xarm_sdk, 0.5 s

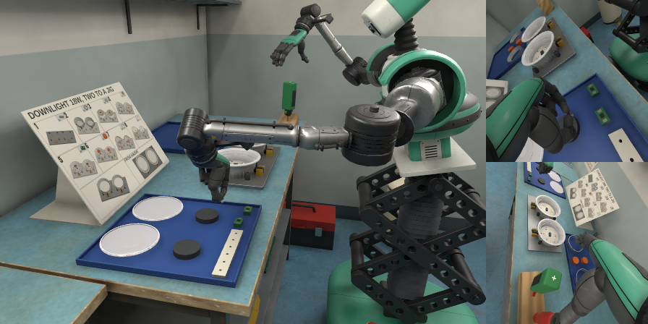R 436 -280 1066, 0 0 -100, 53 85 0, 96, tips 15 -37 106, 21 129 107, 4 131 108, -13 131 104, -31 124 84. L 512 439 840, -4 2 -100, -3 100 2, 0, tips 18 -35 107, 19 -54 107, 7 -44 64, -10 -42 57, -22 -41 52. Base. Camera 279 1168 1229, 22 -91 -36, -97 -24 0
right.set_servo_cartesian([435.9, -280.0, 1065.8, 179.7, -0.1, 148.0])
right.set_gripper_position(850)
right.move_thumb(15.2, -36.6, 106.3)
right.move_index(20.8, 129.4, 107.0)
right.move_middle(3.7, 130.5, 108.4)
right.move_ring(-12.8, 130.6, 104.2)
right.move_little(-30.5, 124.3, 84.3)
left.set_servo_cartesian([511.8, 438.6, 840.1, 178.9, -2.4, -178.0])
left.set_gripper_position(0)
left.move_thumb(17.9, -35.1, 106.9)
left.move_index(18.9, -53.8, 107.4)
left.move_middle(6.5, -44.0, 64.3)
left.move_ring(-10.2, -42.2, 57.4)
left.move_little(-21.7, -41.2, 52.3)
base.move(0.0, 0.0, 0.0)

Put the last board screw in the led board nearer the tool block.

right.set_servo_cartesian([435.7, -280.0, 1065.9, 179.7, -0.1, 148.0])
right.move_thumb(15.2, -36.3, 106.7)
right.move_index(21.6, 129.4, 107.7)
right.move_middle(3.9, 129.7, 108.1)
right.move_ring(-12.8, 130.3, 104.4)
right.move_little(-30.6, 124.7, 83.9)
left.set_servo_cartesian([516.2, 331.3, 856.9, 178.9, -3.4, -192.0])
left.move_thumb(18.3, -38.8, 105.2)
left.move_index(19.8, -50.9, 105.4)
left.move_middle(6.5, -43.9, 67.7)
left.move_ring(-10.2, -41.5, 59.9)
left.move_little(-20.7, -40.2, 53.8)
